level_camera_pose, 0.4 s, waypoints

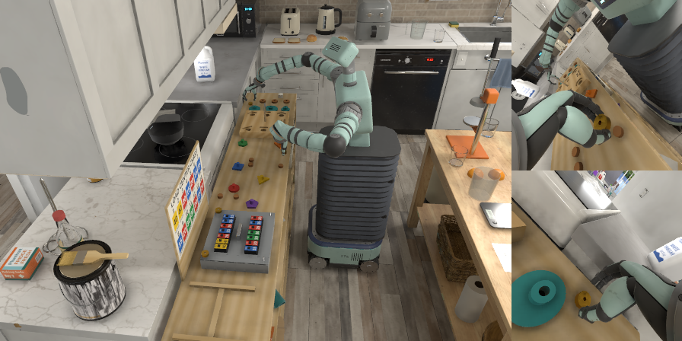R -83 1129 2367, 0 100 0, -99 0 13, 42, tips 12 12 105, 20 66 105, 6 67 105. L 93 1061 1622, 0 100 0, -11 0 -99, 20, tips 13 -23 104, 20 -57 105, 5 -55 105. Base. Camera 2012, -2 58 81, 100 4 0
R479782842500600500401500513042t500500500i500500500m500500500 L523765656500600500489500401020t500500500i500500500m500500500 B500500500

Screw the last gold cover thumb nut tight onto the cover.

R479788842500600500401500513029t500507500i500494500m500493500 L527765670500600500468500405005t500484495i499507498m500509496
